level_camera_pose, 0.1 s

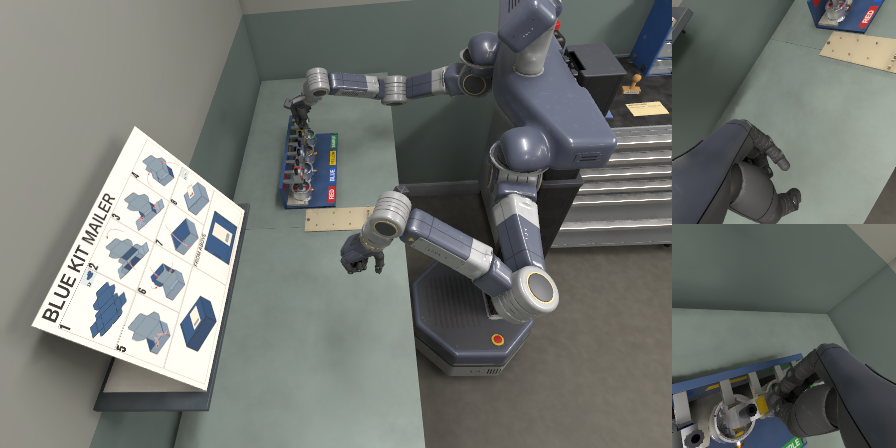R -203 915 1226, 0 100 0, -64 0 77, 0, tips 16 44 122, 23 47 124, 5 44 120, -10 43 56, -22 42 51. L 4 833 555, 24 96 -11, 87 -26 -43, 12, tips 15 -27 124, 15 -65 125, 7 -43 74, -10 -40 66, -22 -39 60. Base. Camera 1074, -7 77 64, 100 9 0
R449729557500600500436500577000t500500500i500500500m500500500r500500500l500500500 L501708389524596489587474457012t500500500i500500500m500500500r500500500l500500500 B500500500

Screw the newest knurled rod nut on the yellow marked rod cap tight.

Rt499493500i502510502m500513505r500498506l501498504 Li499500500
